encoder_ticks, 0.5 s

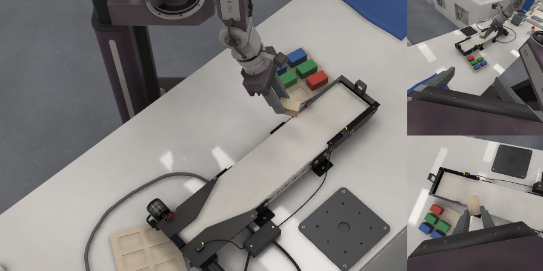R joints 48 32 143 -40 -21 7, 325 -392 142, 41 -11 -90, -25 -97 0, 29. L joints 11 28 104 48 72 46, 413 65 317, -5 -73 -68, -99 11 -4, 110. Torso joints 735. Camera 282 -1332 1518, -9 52 -85, 100 7 -6
2597,2412,3676,1593,1805,2124,29,2169,2364,3233,2598,2862,2568,110,735

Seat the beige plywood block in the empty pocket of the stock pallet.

2573,2444,3671,1380,1778,2110,19,2170,2365,3233,2598,2862,2568,110,735
